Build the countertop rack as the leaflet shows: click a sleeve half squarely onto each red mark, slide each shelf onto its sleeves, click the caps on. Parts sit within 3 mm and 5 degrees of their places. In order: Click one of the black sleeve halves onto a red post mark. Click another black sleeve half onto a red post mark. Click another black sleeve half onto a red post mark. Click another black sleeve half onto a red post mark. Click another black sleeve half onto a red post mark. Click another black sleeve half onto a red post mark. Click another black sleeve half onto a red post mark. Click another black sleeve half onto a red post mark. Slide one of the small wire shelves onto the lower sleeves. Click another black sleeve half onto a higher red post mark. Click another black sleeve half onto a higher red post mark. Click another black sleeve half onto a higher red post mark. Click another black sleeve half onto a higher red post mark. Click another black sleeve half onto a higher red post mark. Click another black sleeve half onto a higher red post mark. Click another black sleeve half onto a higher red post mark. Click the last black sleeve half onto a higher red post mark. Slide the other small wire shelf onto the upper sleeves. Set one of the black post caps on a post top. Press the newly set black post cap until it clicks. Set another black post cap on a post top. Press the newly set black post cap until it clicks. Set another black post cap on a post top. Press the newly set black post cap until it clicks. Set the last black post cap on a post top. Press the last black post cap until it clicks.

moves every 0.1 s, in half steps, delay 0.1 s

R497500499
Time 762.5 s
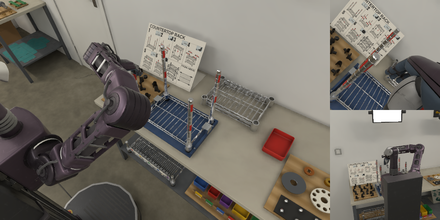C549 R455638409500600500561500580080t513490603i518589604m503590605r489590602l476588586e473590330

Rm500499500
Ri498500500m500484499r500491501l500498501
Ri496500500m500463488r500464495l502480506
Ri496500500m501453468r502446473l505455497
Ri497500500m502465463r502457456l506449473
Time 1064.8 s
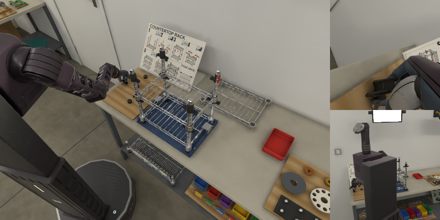C549 R423727505525597493527500596008t513525605i513553606m506536562r492534555l482533550e411664421

Rt500505500i500495500
R499500498t500503499i500496499
Rt501507497i501491497m500500498r500500498l500500498
Rm500500497l501500498
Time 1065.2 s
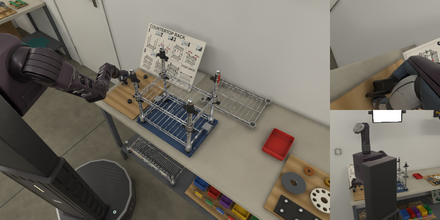C549 R423727504525597493527500596004t512527605i513550606m506536562r492534555l482533550e411664421

Rr500500497
Rt500506499i501494499m500500497l501500498
Rr500500498
Ri501494498r500501498l500501499
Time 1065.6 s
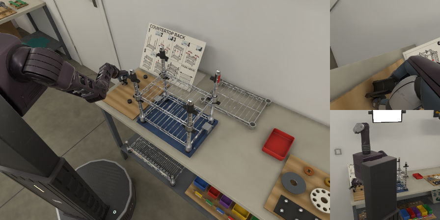C549 R423727504525597493527500596004t512527605i513549606m506537558r492534552l483533547e411664421

R499496498t501507498
R500470500
R500438500e519504485
R503416493502500499500e531506478
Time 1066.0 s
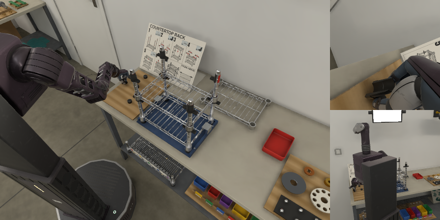C549 R423722505525597493528500596003t513527605i513550606m506537558r492535551l482534546e412665419

R508410483504500500500e545504473
R522410467508500497500e553508454
R534414449512498497500t500508498i501492498m500500499l500500499e547516436
R542414437517498496500r500500499e543518422
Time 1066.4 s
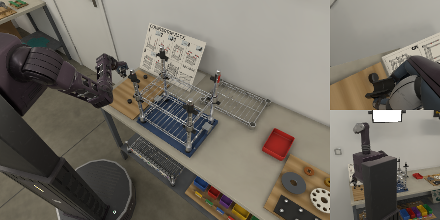C549 R426706500526596497527496596003t513527605i513549606m506537557r492535551l482534546e419666414

R546414432518498495500t501509498i502491497m500500498r500501498l500501499
R548412431518500495500t502510497i502490496l500501499
R549414432518500495500m500500498r500501498l500501498
R550414434518498495500i501491497m500501498
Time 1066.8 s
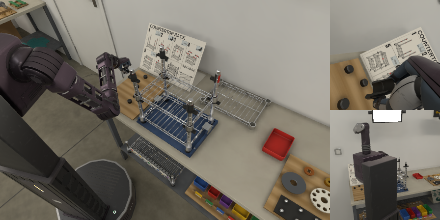C549 R435689487528595509526483595003t512527605i514549605m506537556r492536549l482534545e429668399

R552414433516498495500
R552414433516498495500e564470433
R553414435515500497500e571458430
R554416436515500497500e569450429
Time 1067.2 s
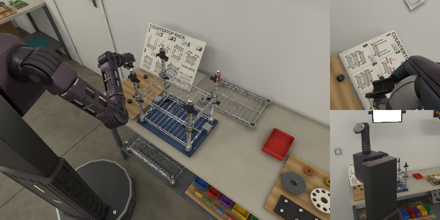C549 R446672474531593521524471593003t513528604i513550606m506538554r492536548l482535544e440665384

R555416438515498497500e559448426
R557418437515498497500
R557418437513498499500
R558418439511498498500
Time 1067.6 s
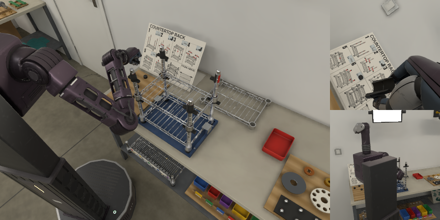C549 R458655462532590531522461589003t513528604i513550606m506538554r492536548l482535544e452654370

R560418442511498498500
R563420443509498499500
R567422442509500499500
R570424443507500500500
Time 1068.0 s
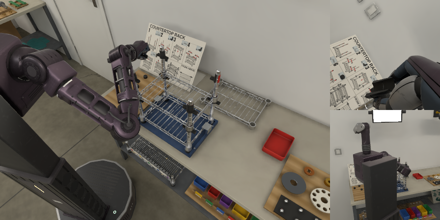C549 R470639450531587538520455587003t513528604i513550606m506538554r492536548l482535544e458643355

R575424442508500502500
R576428444
R580432443504500502500
R583436444502500503500
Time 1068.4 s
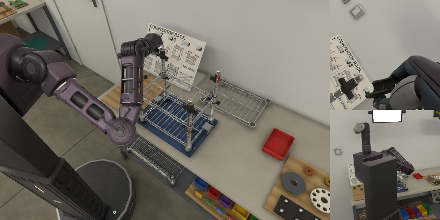C549 R485624438530586542520451585003t513528604i513550606m506538554r492536548l482535544e458637347

R586440445502500503500
R587448446500500504500
R590454444500502504500e520464501
R593464445499504506500e521456496
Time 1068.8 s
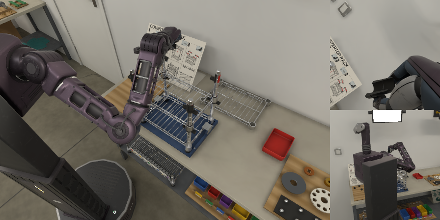C549 R503613427527586543521451584003t513528604i513550606m506538554r492536548l482535544e461631346

R598472441499506506500e524460508
R598484441497506507500
R601498442496510505500
R597516444494512506500
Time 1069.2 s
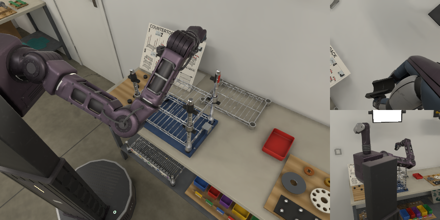C549 R523608415524588542526453584003t513528604i513550606m506538554r492536548l482535544e465624348

R594532446493516507500
R588550452488520508500
R581566464483522506500
R569580482477524505500
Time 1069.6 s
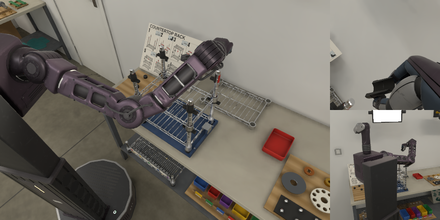C549 R542615404523591535537459583003t513528604i513550606m506538554r492536548l482535544e469618352

R558588498472526504500
R544588517467524505500
R531584530463522505500
R522580538463520505500e519458533
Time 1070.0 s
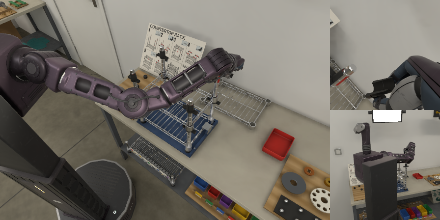C549 R553632404523596514552476582003t513528604i513550606m506538554r492536548l482535544e472614356

R517576541462518503500e521448544
R512564537468516502500e519446547
R507546529474512500500
R501526516486506500500
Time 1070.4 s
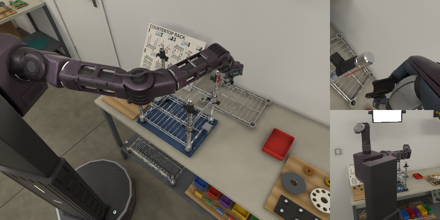C549 R557646410521597488562497579003t513528604i513550606m506538554r492536548l482535544e476605364

hold
Rt501508498
Rt501505499i501493498m500500501l500500501
Rm500499502r500499501
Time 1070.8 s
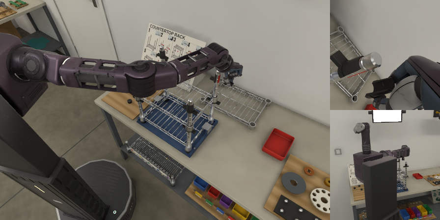C549 R558649411520596484563500578004t513527605i513549606m506538554r492536548l482535544e477601367

Rr500499502l501499502
Rm500499502
R491498501
hold
hold
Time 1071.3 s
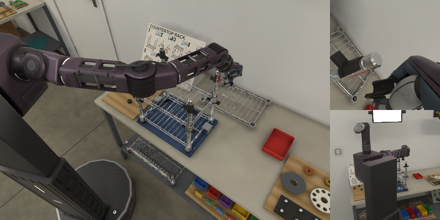C549 R557649411521596484563500578004t513527605i513549606m506536556r492535550l482534546e477601367

hold
R485508510500502500500
R474518519
R470518524499502498500
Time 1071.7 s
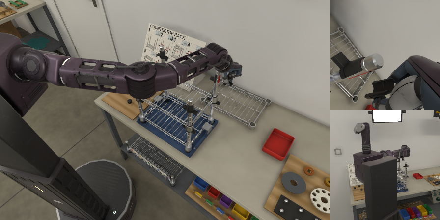C549 R557649412520597484563500578004t513526605i513549606m506536557r492535550l482534546e477602366

R472510523
R474502519
R478500514
R482498512
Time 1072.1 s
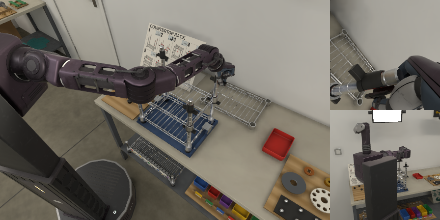C549 R552652416521596483564500577004t513526605i513549606m506536557r492535550l482534546e476604364

R483498511
R483498511
R482496512502500499500
R481496515t502507498i501492497
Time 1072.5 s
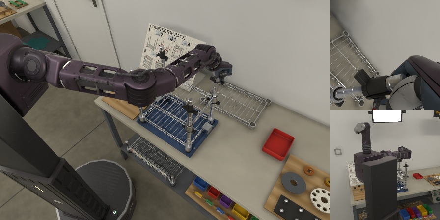C549 R550652417521596483564500577003t512527605i513550606m505536557r492535550l482534546e476605363

R480496517t503508498i501491497m500500499
R477496520t502510497r500500499l500500499
R475494524499498498500i502490497m500500498r500501498
R475494524
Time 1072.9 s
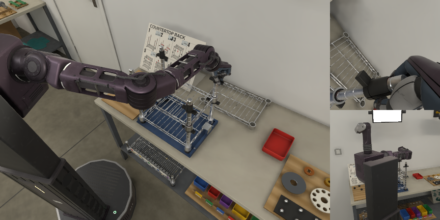C549 R549652417520597484564499576003t511528604i513550606m505537557r492535550l482534545e475606362

Rm501500497l500501499
hold
hold
R482494516
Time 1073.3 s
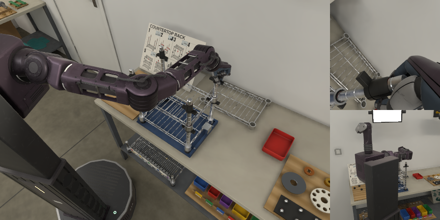C549 R549652418519597485564499576003t510528604i513550606m504537556r492536548l482535544e475607362

R490494511495498496500t504508498i501491497
R497496507t504507498i501492497m501500498
R501498502495500496500i501492498m501500499r499500501l500500501
R506498498t503507499i501493498
